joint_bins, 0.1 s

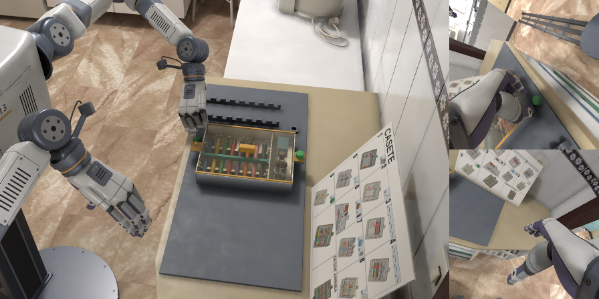R joints 95 48 -68 131 -108 101 -103, 450 -150 268, 0 0 -100, 100 0 0, 96, tips 15 -12 123, 21 106 124, 4 106 125, -13 107 122, -28 104 102. L joints 34 91 -52 117 118 -45 -86, 416 342 54, 31 1 -95, -4 100 0, 17, tips 15 -25 124, 15 -69 125, 7 -44 74, -10 -40 66, -22 -39 60. Torso joints 686. Base. Camera 840 -688 1078, -22 67 -71, 94 33 2

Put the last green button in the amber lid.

128 128 128 128 128 128 128 255 128 128 128 128 128 128 128 128 128 128 128 128 128 128 128 128 128 128 128 128 128 128 45 128 128 128 128 128 128 128 128 128 128 128 128 128 128 128 128 128 128 128
